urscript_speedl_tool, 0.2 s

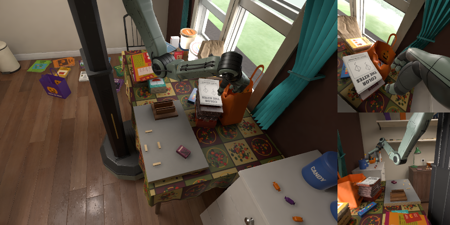R 324 534 625, -5 98 19, 89 -5 46, 59, tips 20 17 149, 31 95 150, 8 95 150, -13 48 80. Base. Camera 1655, 6 75 66, 100 -8 0

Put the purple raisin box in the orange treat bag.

speedl(in_tool([-0.093, -0.208, 0.162, 0.06, -0.16, -0.36]), a=5)
rq_move(125)
set_thumb([0.000, 0.000, 0.000])
set_index([0.000, 0.000, 0.000])
set_middle([0.000, 0.000, 0.000])
set_ring([0.000, 0.000, 0.000])
set_base([0.000, 0.000, 0.00])
